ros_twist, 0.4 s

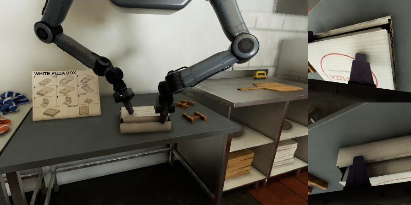R 83 -92 66, 37 1 -93, -1 100 0, 0. L 145 67 98, 1 -38 -93, 40 85 -34, 0. Base. Camera -804 90 461, 94 -14 -31, -14 -99 2

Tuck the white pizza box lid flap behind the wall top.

right_twist: {linear: {x: 0.000, y: 0.000, z: 0.000}, angular: {x: 0.00, y: 0.00, z: 0.00}}
right_gripper: {position: 0.000}
left_twist: {linear: {x: 0.000, y: 0.001, z: -0.002}, angular: {x: 0.00, y: 0.00, z: 0.00}}
left_gripper: {position: 0.001}
cmd_vel: {linear: {x: 0.000, y: 0.000}, angular: {z: 0.000}}
